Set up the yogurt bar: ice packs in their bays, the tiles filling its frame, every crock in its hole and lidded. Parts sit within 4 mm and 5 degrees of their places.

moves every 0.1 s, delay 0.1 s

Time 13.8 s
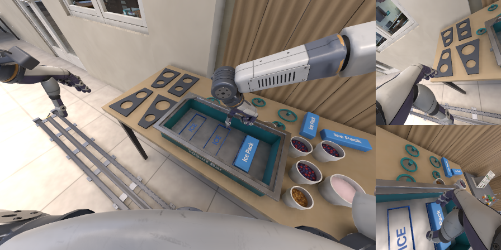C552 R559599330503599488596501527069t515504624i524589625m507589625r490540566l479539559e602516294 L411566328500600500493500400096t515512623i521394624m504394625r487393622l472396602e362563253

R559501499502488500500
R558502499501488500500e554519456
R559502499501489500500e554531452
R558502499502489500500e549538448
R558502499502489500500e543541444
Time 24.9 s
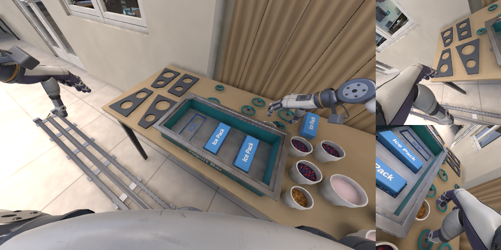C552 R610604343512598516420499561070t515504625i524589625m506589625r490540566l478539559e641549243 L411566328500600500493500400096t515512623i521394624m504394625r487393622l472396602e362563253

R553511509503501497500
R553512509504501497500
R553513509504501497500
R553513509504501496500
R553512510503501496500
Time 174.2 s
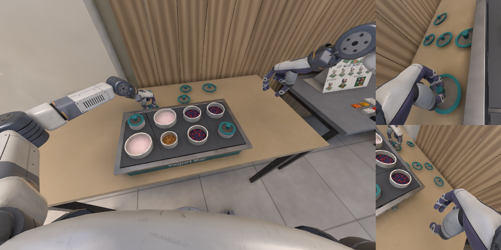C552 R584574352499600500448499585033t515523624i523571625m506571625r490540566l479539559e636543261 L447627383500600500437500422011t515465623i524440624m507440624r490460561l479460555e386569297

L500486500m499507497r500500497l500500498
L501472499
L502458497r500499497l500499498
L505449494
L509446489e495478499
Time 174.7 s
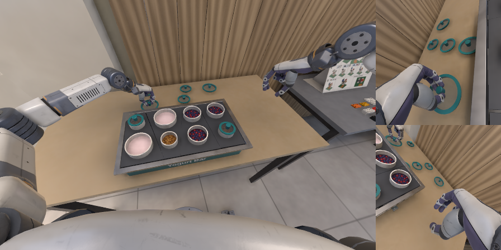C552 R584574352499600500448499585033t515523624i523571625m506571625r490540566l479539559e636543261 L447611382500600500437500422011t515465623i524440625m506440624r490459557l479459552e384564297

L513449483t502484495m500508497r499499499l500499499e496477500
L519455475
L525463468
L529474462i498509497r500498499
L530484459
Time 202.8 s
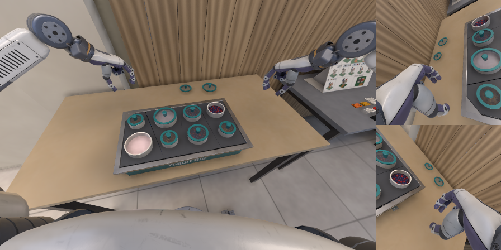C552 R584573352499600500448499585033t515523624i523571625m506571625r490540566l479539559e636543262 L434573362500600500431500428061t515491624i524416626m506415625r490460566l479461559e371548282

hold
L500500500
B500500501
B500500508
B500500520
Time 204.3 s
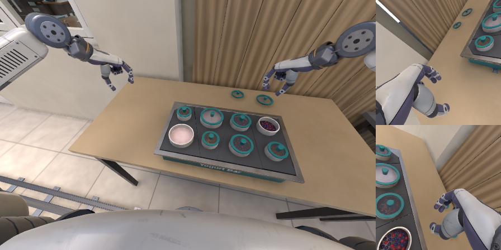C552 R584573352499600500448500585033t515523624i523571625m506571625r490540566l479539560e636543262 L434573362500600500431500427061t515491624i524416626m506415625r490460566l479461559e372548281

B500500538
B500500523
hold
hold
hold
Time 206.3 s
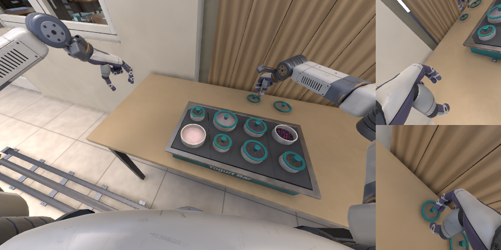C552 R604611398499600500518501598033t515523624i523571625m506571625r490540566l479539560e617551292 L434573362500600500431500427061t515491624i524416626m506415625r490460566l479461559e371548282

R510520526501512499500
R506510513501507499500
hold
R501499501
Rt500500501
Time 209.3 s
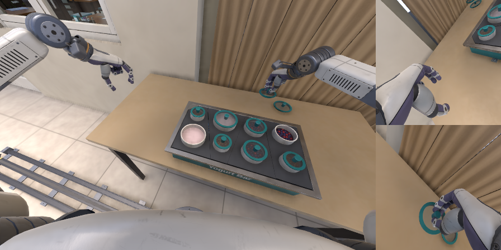C552 R605595377501600501502499600010t515536623i524561625m506560624r490542556l478542551e631546273 L434573362500600500431500427061t515491624i524416626m506415625r490460566l479461559e371548282

R495490444499483501500
R495493443499483501500
R495495443499484501500
R495496442499483500500
R495496442499483500500
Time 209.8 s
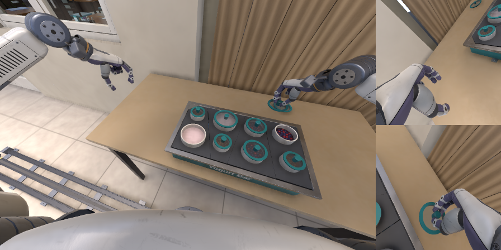C552 R602591351500600501477499597010t515536623i524561625m506560624r490542556l478542551e639548253 L434573362500600500431500427061t515491624i524416626m506415625r490460566l479461559e371548282

R495498443500483500500
R495500444500484501500
R495502451499486501500
R497505463499489501500
R498506478499493500500
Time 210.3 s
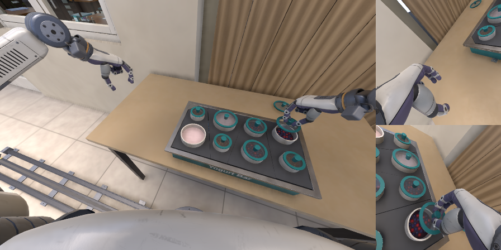C552 R599591322500600502450499587010t515536623i524561625m506560624r490542556l478542551e642551225 L434573362500600500431500427061t515491624i524416626m506415625r490460566l479461559e371548282

hold
hold
hold
R500500500
Rt502515495i498489496r500501500
R500503499500500501500
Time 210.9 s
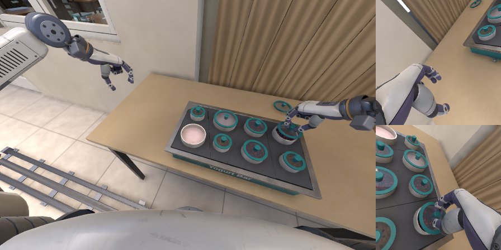C552 R599592320500600501448499586010t515536623i524561625m506560624r490542556l478542551e642551223 L434573362500600500431500427061t515491624i524416626m506415625r490460566l479461559e371548282

R500507499501500502500
R500509499
R500509500t501512496i498492497m500495498
R500508500t500504499i499497499m500498499
R500506500t500499500i500501500m500501500
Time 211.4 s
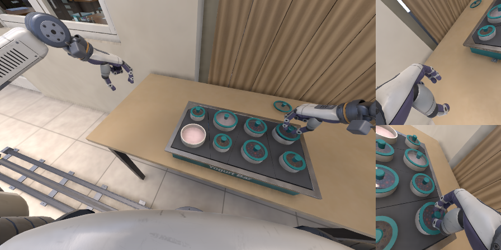C552 R599596320498600502448497586010t515535624i523561625m506560624r490543556l478542551e642552222 L434573362500600500431500427061t515491624i524416626m506415625r490460566l479461559e371548282

Rt500497500i500503500m500503500
R500501500t500496500i500505500m500505500
hold
Rt500497500i500502500r500499502l500499501
Rt500497500m500501500r500500504l500499504
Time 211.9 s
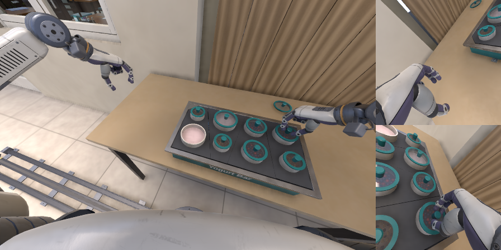C552 R599597319498600502448498586020t515530624i524566625m506565624r490543556l478542551e642552222 L434573362500600500431500427061t515491624i524416626m506415625r490460566l479461559e371548282

Rm500501500r500499504l500499503
R500498500t500496501i500503501m500504501r500497504l501499505
R500488500r500498504
R501478501t500496500i500504500m500504500r500498503l501499504
R503476504500501500500r500500502l500500502
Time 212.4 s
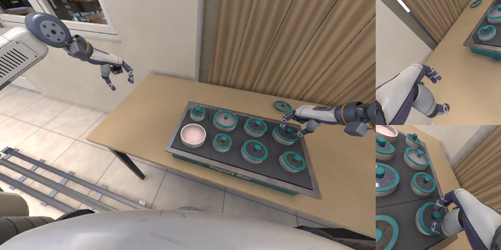C552 R599594319498600502448497586028t515525625i524569626m506569625r490540563l479540557e642551222 L434573362500600500431500427061t515491624i524416626m506415625r490460566l479461559e371548282

R506483510500504500500m500502500r500500502
R514494522500509500500l500500501
R522504533500514500500r500500502
R527512541499518500500
R528516545499519499500
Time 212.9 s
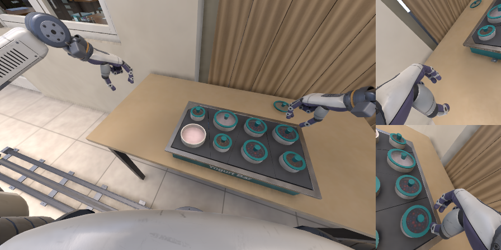C552 R605589328498600502459497591032t514523624i524571625m506571625r490540565l478539559e642551228 L434573362500600500431500427061t515491624i524416626m506415625r490460566l479461559e371548282

R529519546500520499500e498496534 Le501500500
R529521545500520499500e496496533
R530522546500520499500e494497535
R530523546500520499500e492500538
R530522546501520499500e490499541
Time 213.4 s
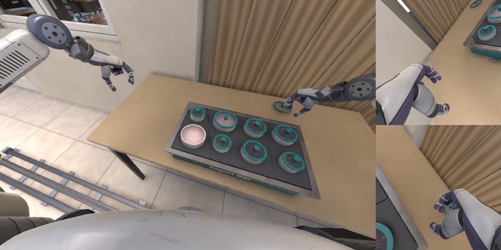C552 R621600353499600500495499600033t514523624i524571625m506571625r490540566l478539560e640550250 L434574362500600500431500427061t515491624i524416626m506415625r490460566l479461559e371549282

R529522545500519499500
R529522545500519500500
R529523545500520500500
R529523545500520499500
R528522543500519499500
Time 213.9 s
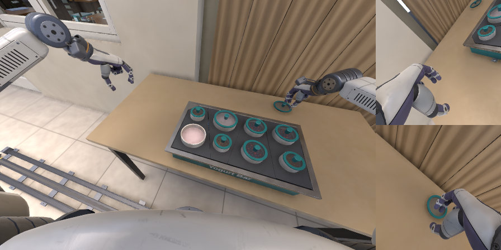C552 R636611376499600500529500596033t514523624i524571625m506571625r490540566l478539560e631552273 L434573362500600500431500427061t515491624i524416626m506415625r490460566l479461559e371548282

R523517534500515499500
R516512524501511499500
R509506513501506499500
hold
hold
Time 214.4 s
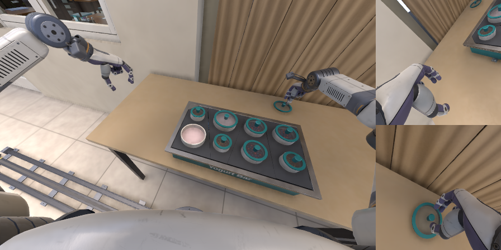C552 R645618389499600500548500588033t514523624i524571625m506571625r490540566l478539560e622556286 L434573362500600500431500427061t515491624i524416626m506415625r490460566l479461559e371548282

hold
hold
R500509500
R501519499t501505500i500495500m500494500
R501522499t501511500i500489500m500488500
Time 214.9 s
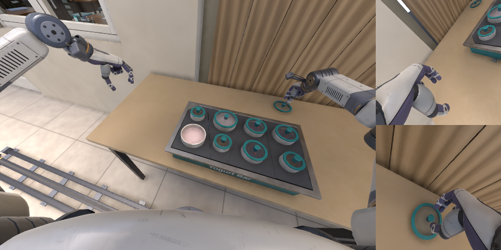C552 R645620389500600500548500588032t515524624i524571625m506571625r490540566l478539560e622558287 L434573362500600500431500427061t515491624i524416626m506415625r490460566l479461559e371548282

R501517500t500503500i500496500m500497500
R499509500t500506499i500497499m500498499r500501499l501500499
R499503500500500499500t500502500i500496500m500496500l501500500
Ri500496500m500496500r500501500
Rt500502500i500496500m500496500r500500501
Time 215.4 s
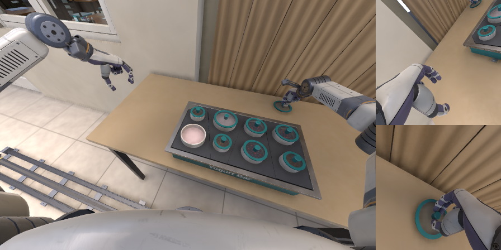C552 R645626389500600500548500588015t515532624i524562625m506563625r490540566l479539559e621560287 L434573362500600500431500427061t515491624i524416626m506415625r490460566l479461559e371548282

Rt500505499i499499499m500499499r500499500
Rt501511497i499497499m500497498r500500497l500500497
R500498500t501513495i499495498m500495497
R499488499t501512496i499494498r500500497e503490498
R496476498i499492498m500494498r500500497l501501498
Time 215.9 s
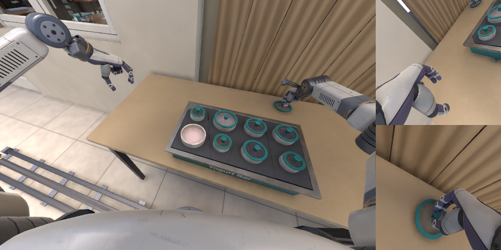C552 R645625389501600500548500588011t515535623i524561625m506560624r490540563l479539557e621558287 L434573362500600500431500427061t515491624i524416626m506415625r490460566l479461559e371548282

R485467492t501512497m500493498l501501498
R473465486500499500500r500500497l501501498
R464466481500498500500t502515495i498492497r500500497l500500498
R458470478t502517494i498491497m499492497l500500498
R454475476499498501500r500501497l500500498e512486480
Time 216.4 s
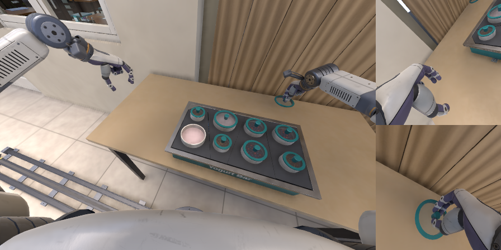C552 R633609383501600501546499589011t515534624i524560625m506559625r490540559l479540554e629550277 L434573362500600500431500427061t515491624i524416626m506415625r490460566l479461559e371549282

R451478476499498501500m500492496l500501498e509488484
R450481475499498500500e506488488
R450482475500498500500
R451484475499498500500r499501499l500501499
R450484475499498501500
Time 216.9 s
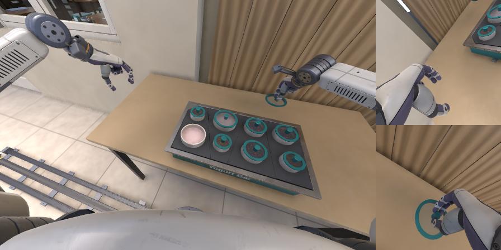C552 R609598370501600501544499590010t515534624i524560625m506559625r490541557l478541551e632544271 L434573362500600500431500427061t515491624i524416626m506415625r490460566l479461559e371548282

R449485475499498501500
R449486475
R449487475499498500500e494490509
R450487475499498500500e492487511
R449487475500497500500
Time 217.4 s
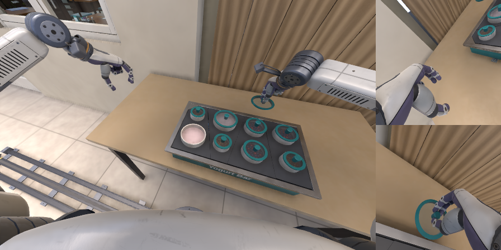C552 R583591357501600500541499591010t515534624i524560625m506559625r490542556l478542551e630540274 L434573362500600500431500427061t515491624i524416626m506415625r490460566l479461559e371548282

R449487474
R449487475499498500500
R449486475499498500500
R450487475499498500500e478484524
R450488474500498500500e472483526
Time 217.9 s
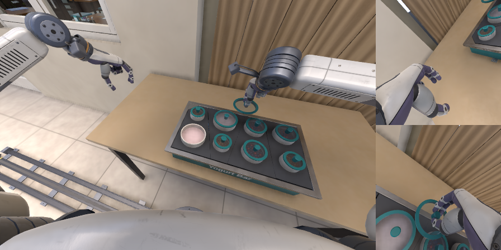C552 R557584344501600501538499593010t515534624i524560625m506559625r490542556l478542551e621534285 L434573362500600500431500427061t515491624i524416626m506415625r490460566l479461559e371548282

R449490474500498500500e469483527
R449492475499498500500e465485528
R449494475499498501500e460487528
R449496474499498500500e457487527
R449500474500498500500e452489526
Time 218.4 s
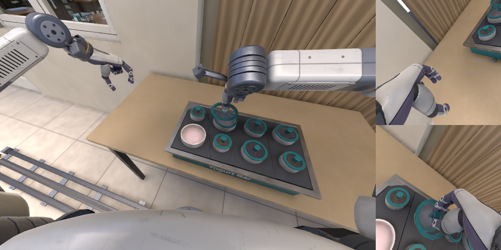C552 R531580331501600500535499594010t515534624i524560625m506559625r490542556l478542551e602527299 L434573362500600500431500427061t515491624i524416626m506415625r490460566l479461559e371548282

R450506475500498500500e449485522
R456516478e451486517
R464524482499499500500e457495515
R478527488
R489525494500499501500t502514495i499492497m499495498r500501500
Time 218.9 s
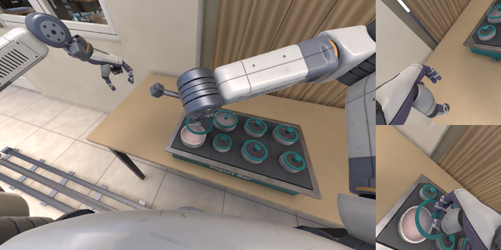C552 R509587320502600500532499595010t515534624i524560625m506559625r490542556l478542551e580523309 L434573362500600500431500427061t515491624i524416626m506415625r490460566l479461559e372548282

R497516498t501511496i499493497m499496498
hold
Ri499494498
Rt502512496
hold
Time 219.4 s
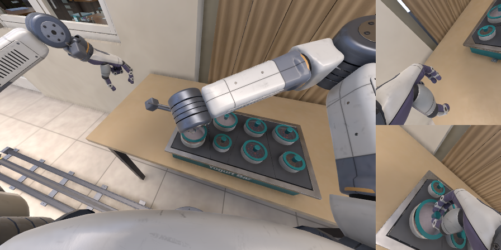C552 R507592319501600501532499595010t515534623i524560625m505559625r490543556l478542551e578526310 L434573362500600500431500427061t515491624i524416626m506415625r490460566l479461559e371548282

R500502501t502513496i498492498m500495498
R499505501
R499508500
R500509500t501510497i499493498m500496499
R500508500t500503499i500498499m500499499
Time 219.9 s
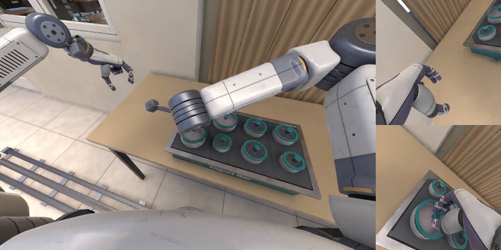C552 R507595319501600500532499595010t515535623i524561626m505559625r490543556l478542551e578527310 L434573362500600500431500427061t515491624i524416626m506415625r490460566l479461559e371548282

R500506500t500499500i500501500m500501500
Rt500497500i500503500m500503500
R500501500t500496500i500505500m500505500
Rm500504500
Rt500497500m500503500r500499502l500499502
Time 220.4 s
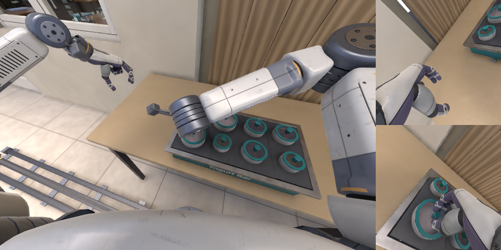C552 R507597319501600500532499595017t515531624i524564625m505563625r490543556l478542551e577528311 L434573362500600500431500427061t515491624i524416626m506415625r490460566l479461559e371548282

Rr500499504l500499503
Rt500498501m501502501r500497505l501498506
R500498500t500496501i499503500m501504501r500499506l500499503
R500489500
R501479500t500494500i500505500m500505500r500501503l500500502
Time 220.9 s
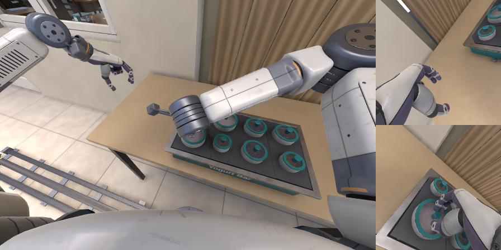C552 R507597319501600500532499595025t515527624i524567625m506567626r490540562l478540556e577528311 L434573362500600500431500427061t515491624i524416626m506415625r490460566l479461559e371548282

R505479503t500484500i500515500m500515500r500500502
R511484506500499500500t500485500i500514500m500514500r500500502
R524488513500497500500l501500501e531493487
R538488519500496500500e547496480
R548488522500496500500l500500501e557500473
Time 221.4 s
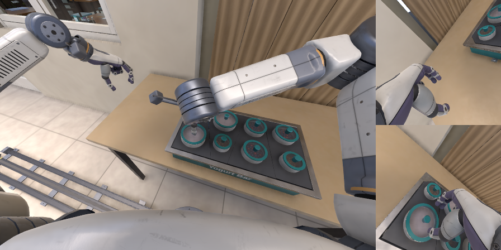C552 R514588323501600501529499596058t515510625i524583626m506584626r490540566l478540558e590524305 L434573362500600500431500427061t515491624i524416626m506415625r490460566l479461559e372548282

R553489521500496500500i500501500l500499501e559505468
R554489519500495500500e557507463
R555490517500495500500e555510459
R555490513500495500500e550512456
R556490510500495500500e545514453
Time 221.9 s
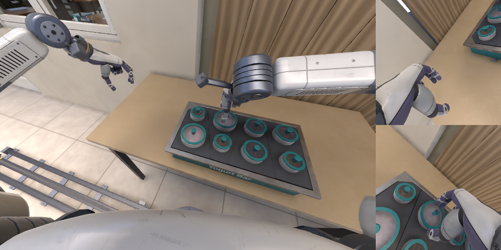C552 R541582333500600500521500598060t515509625i524584625m506584626r490540566l478539559e619528285 L434573362500600500431500427061t515491624i524416626m506415625r490460566l479461559e371548282

R557490507500495500500e540515451
R557491504500495500500e534515450
R557490501500495500500
R558490498500495500500
R557490495500495500500
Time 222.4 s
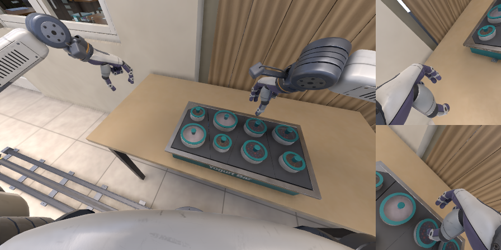C552 R570577335500600500512500599060t515509625i524584625m506584626r490540566l478539559e636536259 L434573362500600500431500427061t515491624i524416626m506415625r490460566l479461559e371548282

R554491493500496499500
R543493493500497499500
R531495494500497500500
R516498497
hold
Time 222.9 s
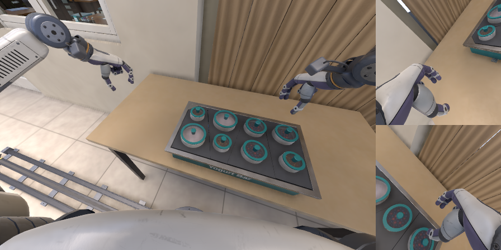C552 R592573332500600500506500600060t515509625i524584625m506584626r490540566l478539559e641544243 L434573362500600500431500427061t515491624i524416626m506415625r490460566l479461559e371548282

hold
R499500500
hold
hold
hold
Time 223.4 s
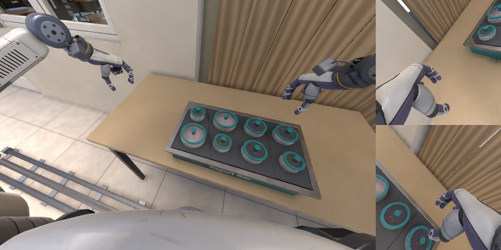C552 R593573332500600500506500600060t515509625i524584625m506584626r490540566l478539559e641544243 L434573362500600500431500427061t515491624i524416626m506415625r490460566l479461559e371548282

hold
hold
hold
hold
hold
